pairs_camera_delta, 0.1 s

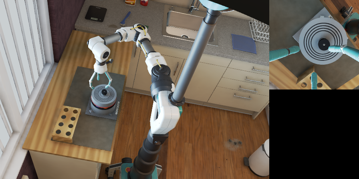R -227 -33 1778, -14 63 77, 21 78 -60, 79, tips 0 -46 200, 40 23 199, -40 23 200. Base. Camera 1610, 14 -62 -77

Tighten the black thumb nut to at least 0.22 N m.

position x=-38 y=-25 z=-13 rotation rx=+0.0 ry=+0.0 rz=+0.1 grip=+1 thumb thumb_x=+0 thumb_y=+0 thumb_z=+0 index index_x=+0 index_y=+0 index_z=+0 middle middle_x=+0 middle_y=-1 middle_z=+0 | base forward=+0 left=+0 turn_left=+0.0
